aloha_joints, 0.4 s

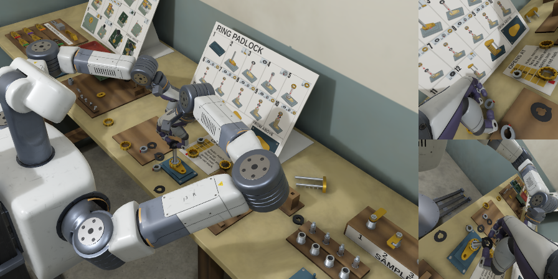R joints 116 33 -99 111 121 -56 -29, 423 0 86, 12 -7 -99, -17 98 -9, 14, tips 18 26 107, 18 66 108, 6 45 64, -10 42 58, -21 41 52. L joints 95 53 -93 108 79 -54 38, 566 146 5, -7 -14 -99, -90 43 0, 20, tips 16 -23 106, 17 -71 108, 6 -44 74, -10 -40 67, -22 -40 59. Torso joints 514. Base. Camera -173 -817 952, 51 57 -64, 76 -65 1
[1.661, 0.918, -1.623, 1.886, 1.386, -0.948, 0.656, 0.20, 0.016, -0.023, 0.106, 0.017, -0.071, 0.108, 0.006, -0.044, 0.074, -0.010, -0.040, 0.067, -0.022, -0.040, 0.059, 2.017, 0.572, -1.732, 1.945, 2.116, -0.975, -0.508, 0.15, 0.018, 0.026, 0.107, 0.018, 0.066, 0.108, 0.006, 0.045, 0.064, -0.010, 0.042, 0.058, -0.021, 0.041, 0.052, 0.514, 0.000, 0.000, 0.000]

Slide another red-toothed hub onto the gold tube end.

[1.645, 0.920, -1.629, 1.888, 1.368, -0.935, 0.662, 0.21, 0.016, -0.023, 0.106, 0.017, -0.071, 0.108, 0.006, -0.043, 0.074, -0.010, -0.040, 0.067, -0.021, -0.040, 0.059, 1.972, 0.558, -1.734, 1.873, 2.225, -1.020, -0.566, 0.00, 0.017, 0.029, 0.106, 0.018, 0.061, 0.106, 0.006, 0.045, 0.064, -0.011, 0.042, 0.057, -0.021, 0.041, 0.052, 0.514, 0.000, 0.000, 0.000]
